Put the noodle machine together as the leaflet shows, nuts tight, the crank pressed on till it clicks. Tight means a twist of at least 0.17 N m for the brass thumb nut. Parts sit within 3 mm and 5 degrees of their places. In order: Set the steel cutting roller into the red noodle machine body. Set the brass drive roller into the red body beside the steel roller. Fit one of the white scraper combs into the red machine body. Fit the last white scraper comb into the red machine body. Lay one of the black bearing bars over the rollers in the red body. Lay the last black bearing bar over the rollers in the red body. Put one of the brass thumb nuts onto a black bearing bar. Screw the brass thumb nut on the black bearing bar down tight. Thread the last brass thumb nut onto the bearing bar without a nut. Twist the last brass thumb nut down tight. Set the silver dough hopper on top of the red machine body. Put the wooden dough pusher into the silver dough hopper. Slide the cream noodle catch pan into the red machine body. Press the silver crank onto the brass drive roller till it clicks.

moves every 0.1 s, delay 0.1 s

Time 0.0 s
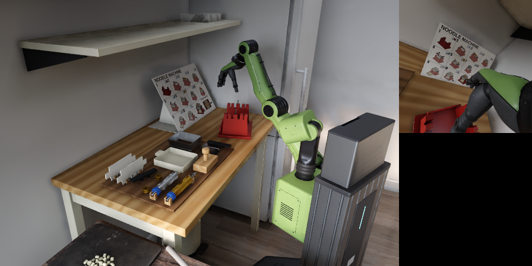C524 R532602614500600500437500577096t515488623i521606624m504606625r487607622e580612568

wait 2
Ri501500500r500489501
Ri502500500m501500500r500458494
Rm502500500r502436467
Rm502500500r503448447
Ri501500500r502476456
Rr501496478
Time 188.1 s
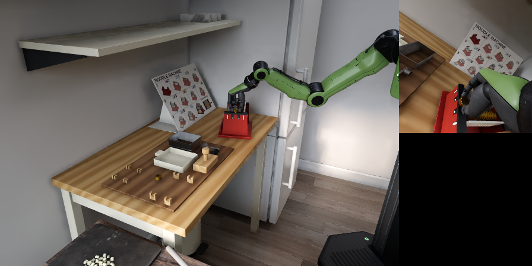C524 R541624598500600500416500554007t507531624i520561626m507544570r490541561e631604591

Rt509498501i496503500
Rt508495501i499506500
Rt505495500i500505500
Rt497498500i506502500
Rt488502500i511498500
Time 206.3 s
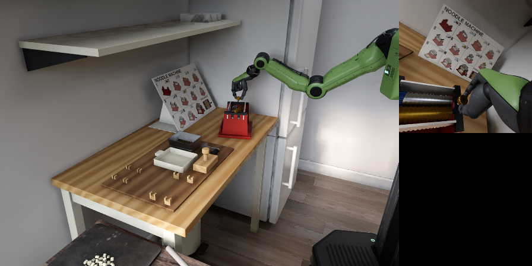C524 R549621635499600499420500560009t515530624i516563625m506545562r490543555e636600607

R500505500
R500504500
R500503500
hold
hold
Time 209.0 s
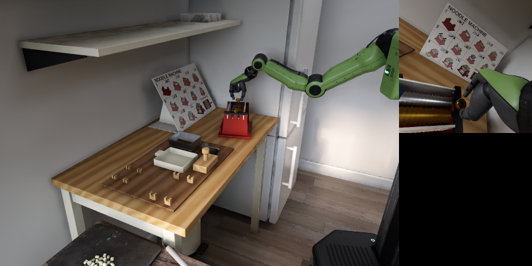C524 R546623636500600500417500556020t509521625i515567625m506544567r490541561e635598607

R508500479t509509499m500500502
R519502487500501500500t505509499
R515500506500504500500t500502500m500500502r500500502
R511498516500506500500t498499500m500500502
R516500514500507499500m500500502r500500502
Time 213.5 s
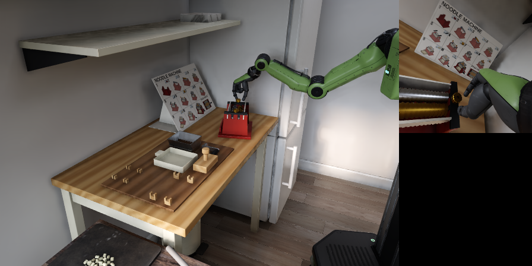C524 R549623640500600500421500561014t515526624i515567625m506543574r490541566e638601609

R489501484500494500500i500501500
R485500486500493500500t505502500
R490500485500495501500t507505500
R508501479500497501500t509509499
R519502487500501500500t505509499
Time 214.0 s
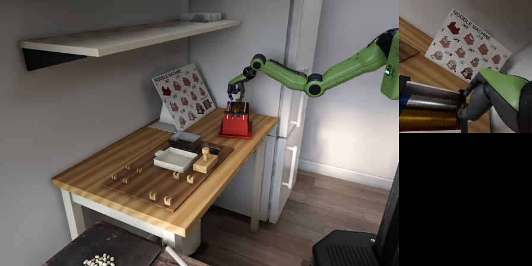C524 R545623632500600500416500553017t515523625i515567625m506543574r490541566e633597605

R515500506500504500500t500502500
R511498516500506500500t498499500
R517500514500507500500
R512502507i500495499
R495503503500499499500i500492499
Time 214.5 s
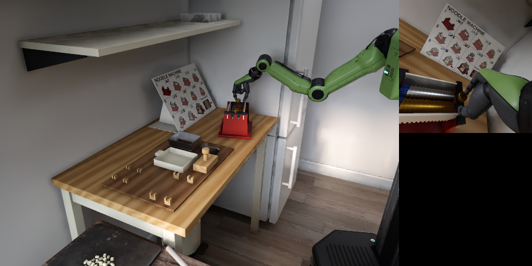C524 R552623635499600500420499560017t516526624i515573626m506543574r490541566e639603607

R483502498500496499500i500493499
R487501497i500495500
Ri500496500
Ri500500501
Ri500502500
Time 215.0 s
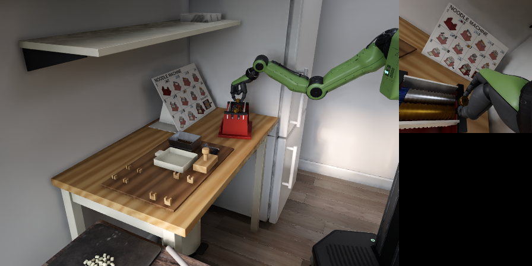C524 R548624635500600500418500557013t515526624i515565625m506543574r490541566e636601606

hold
R499501499
R499501499i500501500
hold
hold
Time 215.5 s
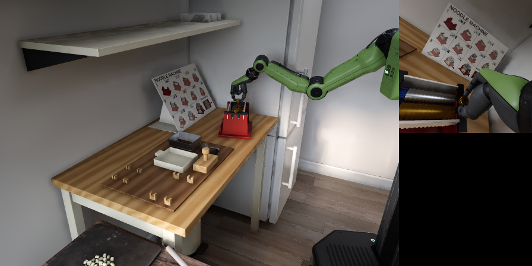C524 R548624635500600500418500557014t515526624i515567625m506543575r490541566e636601606

hold
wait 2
R502498488500497500500
R504497480500496500500
R504498492500499500500
R504499511500504500500
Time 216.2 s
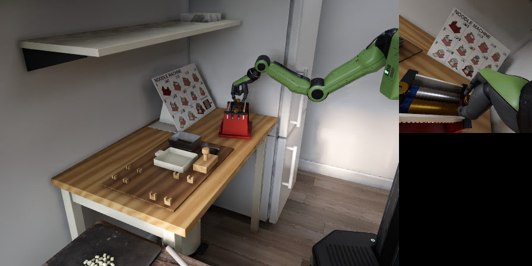C524 R549623630500600500416500554015t515526624i515570626m506543575r490541566e637602604

R511499517500507500500i500497499
R517499516500507500500i499496499
R502500517i499493499
R482500518500500500500i500492499
R480499504500497500500i500498500
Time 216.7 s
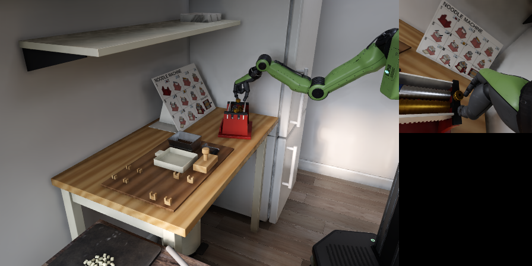C524 R551623638499600500421499561014t515526624i515567625m506543574r490541566e639602608

R490501487500495500500i500501500
R489500484500494500500
R485499487500494500500t506505500
R498499483t507508500
R517501482t506510499
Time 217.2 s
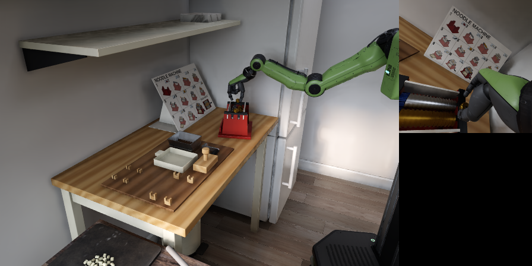C524 R544623633500600500416500554019t514521625i515567625m506543575r490541566e633597605

R520502496500503500500t501504499
R512499513500505501500t499499500
R511499517500507500500
R516500515500507499500
R503500517t499499500i500494499
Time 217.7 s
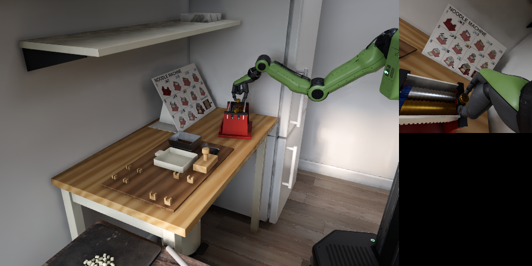C524 R551623634499600500419499559016t516527624i515573626m506543575r490541566e638603606

R483499519i500493499
R480499504500497500500i500498500
R489501486500495500500i500500501
R488500483500494501500i500501500
R485499486500494501500t506504500
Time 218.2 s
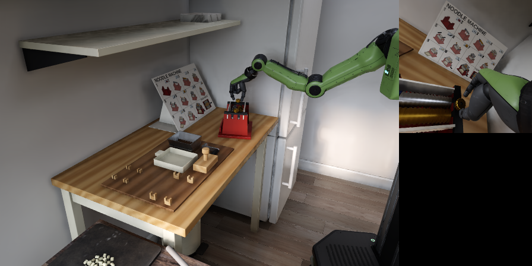C524 R547624636500600500418500557018t510522624i515567626m506543574r490541566e635599607

R498500483500496500500t507508500
R516501481t506510499
R520501496500502500500t502503499
R512499513500505501500t499500500
R512499517500507500500t498498500
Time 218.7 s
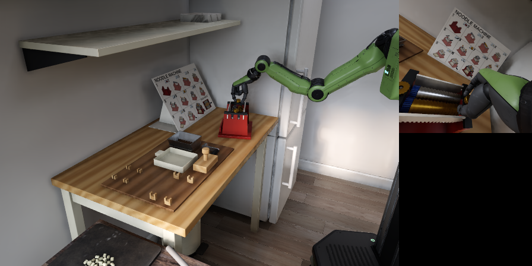C524 R549623631499600500416499555013t517528624i516569626m506543575r490541566e637603604

R516501515500507499500
R502501517i499494499
R483499519i500493499
R480499503500497500500i500498500
R489501486500495500500
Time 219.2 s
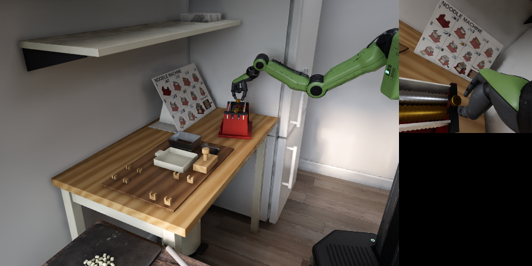C524 R548623640500600500421500561014t515525624i515567625m506543574r490541566e636599609

R488500483500494501500i500501500
R485499486500494501500t506504500
R499499483500496500500t507508500
R517501482500499500500t506510499
R519502496500503500500t501503500
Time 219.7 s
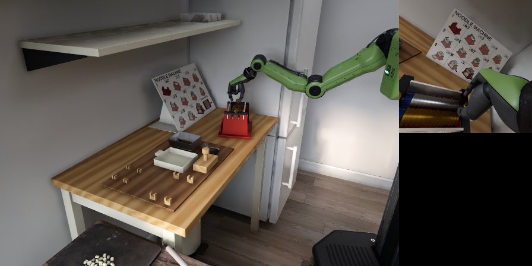C524 R544623632500600500415500553016t515524625i515567625m506543574r490541566e634599605

R511499513500505500500t499500500
R512499516500507500500
R516500514500507500500
R502501517t499499500i499494499
R483499519i500493499
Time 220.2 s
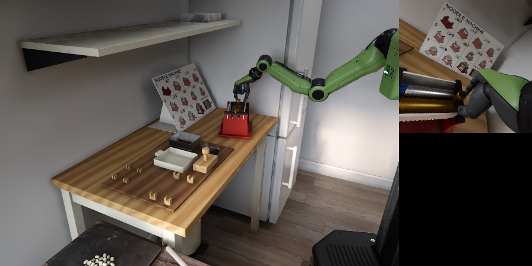C524 R552624636499600500421499561015t516527624i515570625m506543574r490541566e640603607

R480499504500497499500i500498500
R489501487500494499500
R489500483500494500500
R485499486500494501500t507504500
R498500483t508507500
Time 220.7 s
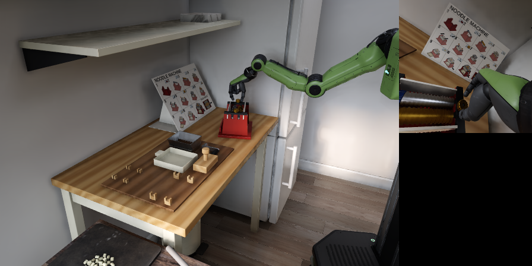C524 R545623635500600500417500555021t510519625i515567625m506543574r490541566e634598606

R516501481t507510499
R520501496500503500500t502504499
R512498513500505500500t499500500
R512499516500507500500
R516500514500507500500
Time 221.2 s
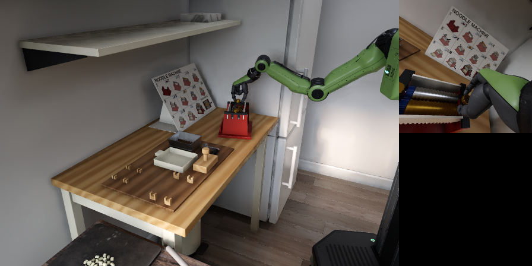C524 R549623633499600500418499557015t517527624i515571626m506543574r490541566e637602605

R502500517t499499500i500494499
R483499519i500493499
R480499504500497500500i500498500
R489501487500495499500i500501500
R489500483500494500500i500501500
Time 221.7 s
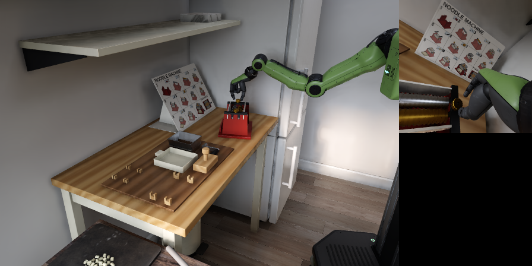C524 R547624638500600500419500559017t511523624i515567625m506543574r490541566e635598608

R485499486500494501500t506504500
R498500482500496501500t508507499
R516500481t507511499
R520501496500502500500t502504499
R512499513500505500500t499500500
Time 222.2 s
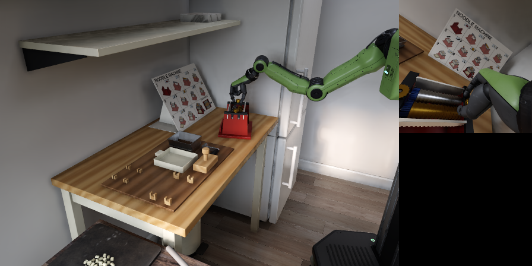C524 R548624630500600500416499554013t517527624i515567625m506543574r490541566e636602604

R512500517500507500500t498498500
R516501513500507499500
R505502506500502499500i500494499
R487502500500497500500i500492499
R483502496500496500500
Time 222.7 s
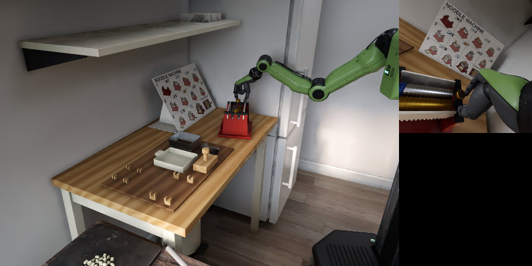C524 R552624636499600500420500559015t516526624i515569625m506543574r490541566e639603607

hold
Ri501500500
Ri500502500
hold
hold
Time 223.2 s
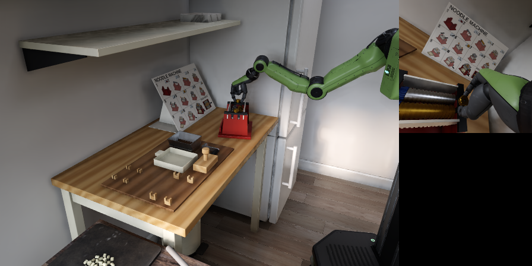C524 R548624635500600500418500557014t516526624i515567625m506543574r490541566e637601606

hold
hold
hold
hold
Rt500503500i500497500
Rt499504500i500496500
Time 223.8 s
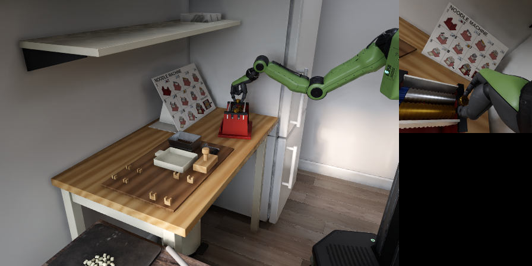C524 R548624635500600500418500557014t516526624i515567625m506543575r490541566e637601606

hold
Rt499499500i500496500
Rt500503499i500497499m500500499
Rt501509498i501492498m500500497r500500498
Rt501514496i502487496r500500497
Rt501514496m500500497
Rt501514496i502487496m500500497r500500497
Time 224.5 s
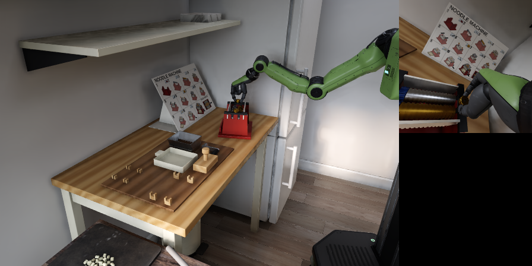C524 R548624635500600500418500557009t515529624i515563625m506543572r490541564e637601606

Rm500500497r500500497
Rm500500497
Rm500500497r500500497
hold
Rm500500497r500501497
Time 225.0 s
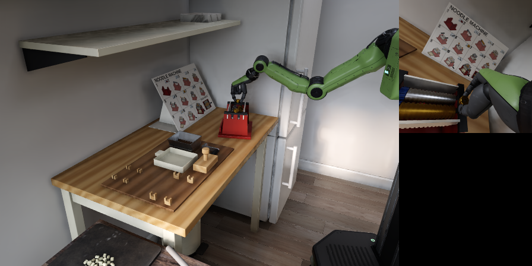C524 R548624635500600500418500557009t515529624i515563625m507543567r490541559e637601606

hold
Rm500500497r500501498
hold
hold
Rm500501499r500501499
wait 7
R500499501
hold
hold
Ri502487496m500500501
Rt500501499i500499499m500500502r500500502
Rt500495500i500505500m500500503r500499502
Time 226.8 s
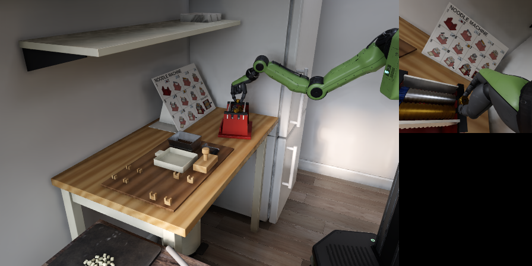C524 R548624635500600500418500557010t515529624i515563625m507544563r490543556e637601606

Rt496496500i504504500r500499503
Rt490500500i509501500m500500502
Rt486504500i513496500m500500502r500500502
Rt487507500i512493500
Rt495508500i506492500m500500502r500500501
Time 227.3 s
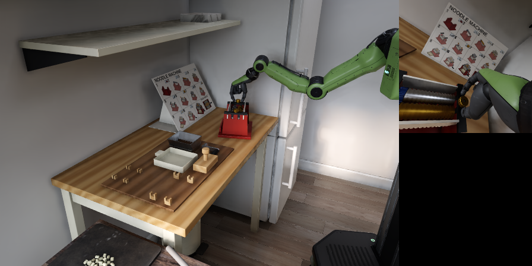C524 R548624635500600500418500557012t504527624i527564625m507544567r490542559e636601606

Rt504512499i498489498r500500501
Rt511515498i493486496
Rt513510499i493489496r500500501
R500500499m500500501
Rt512509498i494490496
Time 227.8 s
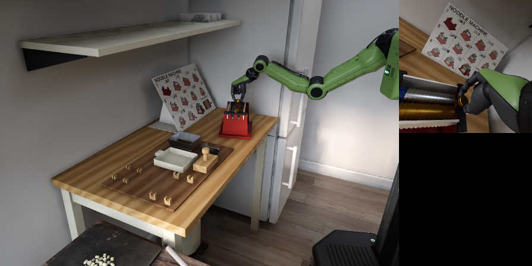C524 R548624635500600500418500557001t503535624i528557625m507544568r490542560e637601606

Rt513510497i494490495
Rt514510497i494489495
Rt515511496i494489495r500499501
Rt515513496i495488495
Ri495488495
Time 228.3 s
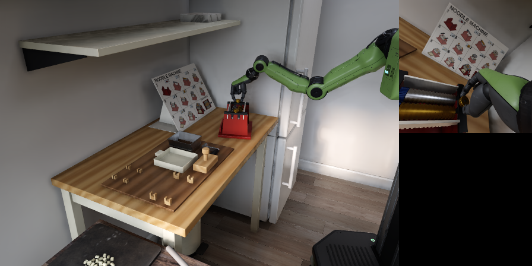C524 R548624635500600500418500557006t506531624i522560625m507544569r490541561e636601606

Rt514515495
Rt510499500i496502500
Rt509497500i498504500
Rt507495500i498506500
Rt500496500i500504500
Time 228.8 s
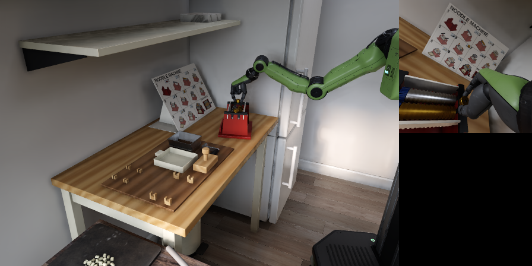C524 R548624634500600500418500557012t516528624i516565625m507544569r490541562e636601606

Rt492498500i506501500
Rt486503500i512497500
Rt484507500i514493500
Rt490509500i509492500
Rt500511499i501490498
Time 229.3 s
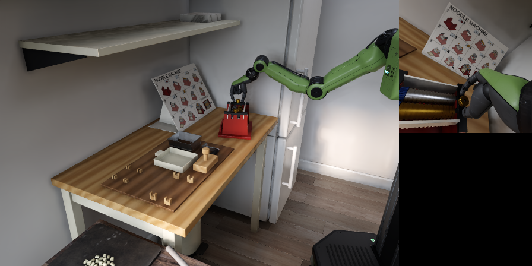C524 R548624635500600500418500557010t501529624i529563625m507544569r490541562e637601606

Rt509514498i495487496
Rt512514498i493485495
Rt513508499i494490497
Ri494490496m500500501
Rt513509498i494490496
Rt513510497i493490495
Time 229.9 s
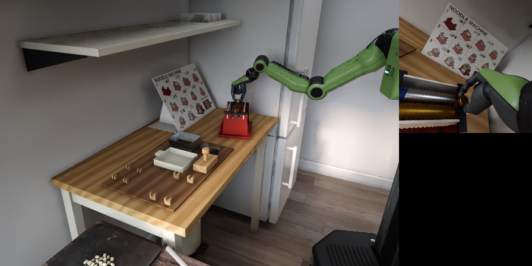C524 R548624635500600500418500557001t503535624i527557625m507544569r490541562e637601606

Rt514510497
Rt516511496i494489495
Ri495488495
Rt517513496
Ri497488495
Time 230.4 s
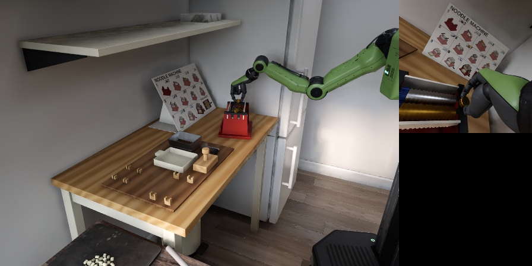C524 R548624634500600500418500557005t503532623i521559625m507544570r490541562e636601606

Rt513497501i496504500
Rt511494501i497506500
Rt508494501i499506500
Rt498497500i504503500
Rt489501500i510499500
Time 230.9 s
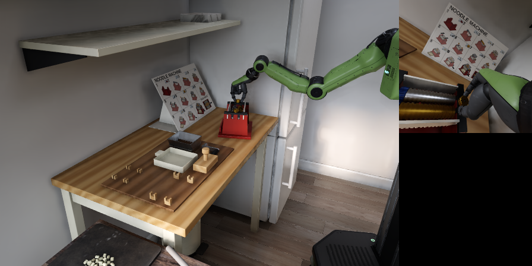C524 R548624635500600500418500557014t515526624i515566625m507544570r490541562e637601606

Rt485505500i514495500
Rt487508500i512493500
Rt496509499i505492499
Rt506513499i497488498
Rt512515498i492485496
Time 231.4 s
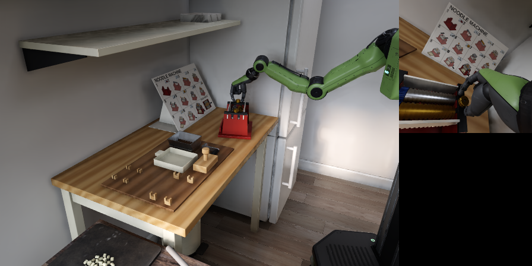C524 R548624635500600500418500557006t499532624i531560625m507544570r490541562e637601606

Rt513509499i493489496
Rt512509499i494490496
hold
Rt512510498i495490496
Rt513510497i495490495
Ri494490495
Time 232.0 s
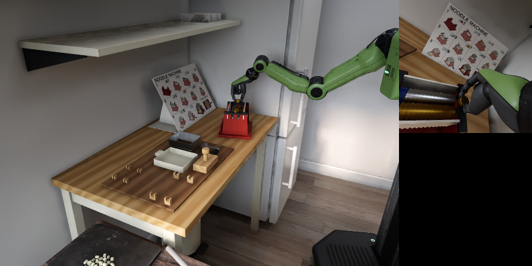C524 R548624635500600500418500557002t503534624i526558625m507544570r490541562e636601606

Rt514511497
Ri495489495
Rt514512497
Rt507497500i498503500
Rt506495500i500505500
Rt505494500i501506500
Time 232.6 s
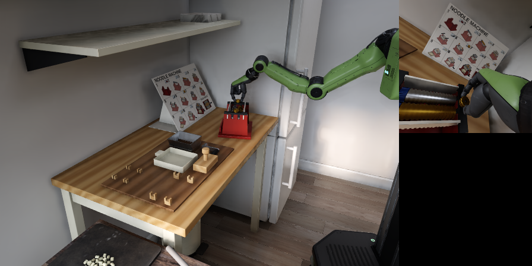C524 R548624634500600500418500557006t504531623i521561625m507544570r490541562e636601606

Rt500497500i503503500
Rt495500500i506500500
Rt492504500i508496500
Rt491506500i508495500
Rt496507501i504494500
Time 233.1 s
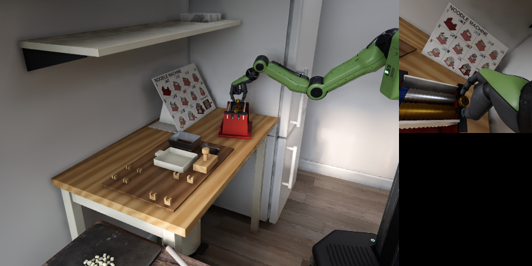C524 R548624635500600500418500557013t506526623i525565625m507544570r490541562e637601606

Rt503510500i497491498
Rt510514498i492486496
Rt512514497i492486495
Rt513509499i495490497
hold
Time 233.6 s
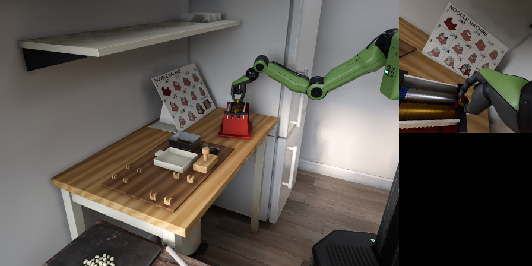C524 R548624635500600500418500557001t503535624i527557625m507544570r490541562e637601606

Ri495490496
Rt512509498
hold
Ri495490496
Rt512511498
Rt513511498
hold
Rt502497500i501503500
Rt500495500i503506500
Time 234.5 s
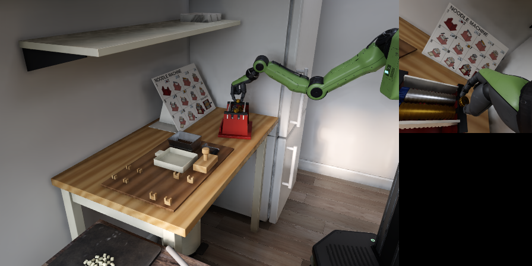C524 R548624635500600500418500557003t503533624i524559625m507544570r490541562e636601606

hold
Rt498499500i503502500
Rt496502500i504498500
Rt495503500i504497500
Rt497504500i502496500
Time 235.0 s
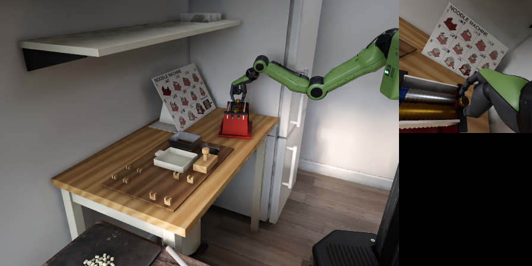C524 R548624635500600500418500557009t501530624i529563625m507544570r490541562e636601606

Rt502507500i498494499
Rt509511499i494488497
Rt512514498i492486495
Rt513509499i494489496
Ri495490496
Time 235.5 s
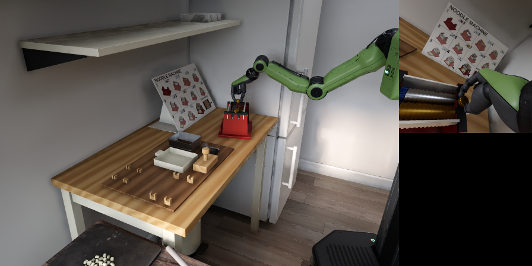C524 R548624635500600500418500557000t502535624i527557625m507544570r490541562e637601606

hold
Rt512509499
hold
hold
Rt512509498i495490496
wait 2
Rt509512498i497489496
Rt504505499i500496498
Rt498498500i503503500
Rt498496500i503505500
Rt501494500i499506500
Rt507493500i494507500
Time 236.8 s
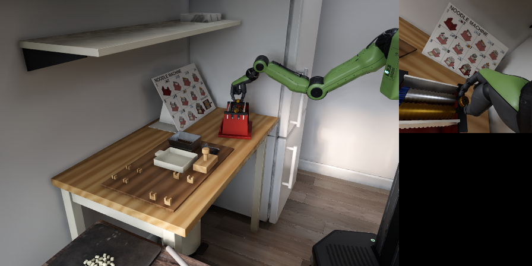C524 R548624635500600500418500557005t501532624i528560625m507544570r490541562e637601606

Rt512494500i489506500
Rt512496500i489504500
Rt499501500i500500501m500500501
Rt502500501i497501501m500499504r500499503
Rt502500500r500499504
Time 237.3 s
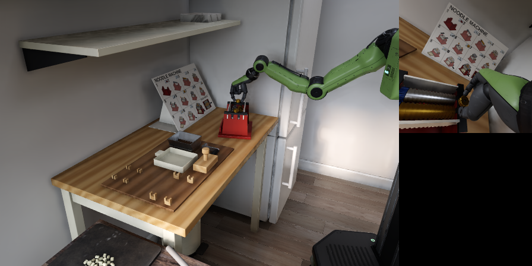C524 R548624635500600500418500557016t513525624i517568625m507544570r490541562e637601606

Ri497501500
Rt502499500i498500499r500500502
hold
hold
Ri500501500
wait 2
Rt501505500i500496500
Ri500496500
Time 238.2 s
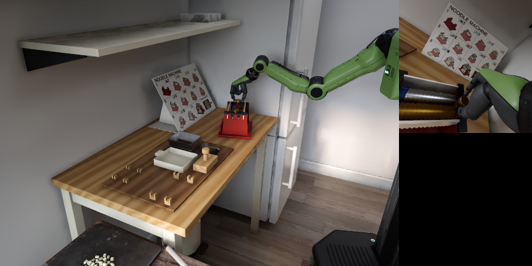C524 R548624635500600500418500557017t514525624i515569625m507543574r490540566e637601606

hold
Rt500499500i500496500
Rt500499500
Ri500498500
Rt500506499i500496499m499500499r500500499
Rt501511497i501492497m500500497r500500497
Rt501507498i501495498
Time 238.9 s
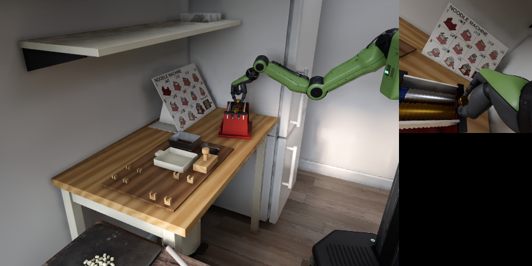C524 R548624635500600500418500557012t515527624i515564625m507543574r490540566e637601606

Rt501507499i501494499m500500497r500500497
Rm500500497r500500497
Rt501507499m500500497
Rt501508498i501493498m500500497r500500497
Rm500500497r500501497
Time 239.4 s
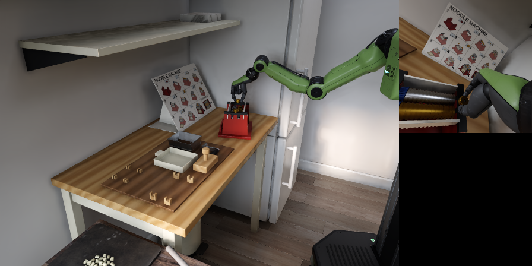C524 R548624635500600500418500557010t515529624i516564625m507544569r490540561e637601606

Rm500500497
Rm500500497r500501498
Rt501509498i501493498m500500497r500501498
Ri501492498m500501498
Rm500501498r500501499
